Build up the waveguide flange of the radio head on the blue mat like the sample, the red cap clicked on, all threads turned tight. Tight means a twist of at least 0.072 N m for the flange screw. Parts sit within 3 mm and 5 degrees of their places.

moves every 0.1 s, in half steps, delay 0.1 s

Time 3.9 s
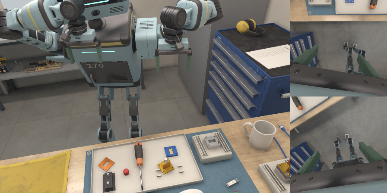C538 R432607453500600499400500508110e358568469 L521618446500600499400500508110e569581505

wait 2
L502500501
L504500501501496503500
L504500501501494504500
L506500502500494506500e507506511
L507500505501492509500
L509500505502488511500e509510516
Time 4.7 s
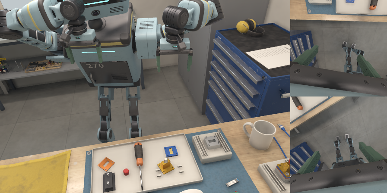C538 R432607453500600499400500508110e358568469 L522618447497600500400497504110e570582506

L511500506502486511500e510512519
L511500506502486513500e512516519
L511502506503486516500e512520519
L511504506502484518500e512522519
L509504505503484520500e514526520
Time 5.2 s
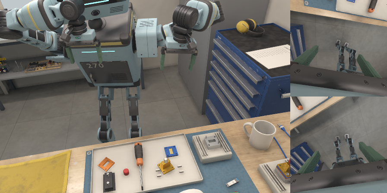C538 R432607453500600499400500508110e358568469 L525618448485599500402485492110e573586510

L507502505505484523500e515530518
L505504504506484524500e514532515
L503504503506484525500e514534515
L499502502506484525500e512536513
L497502501507484528500e512542508
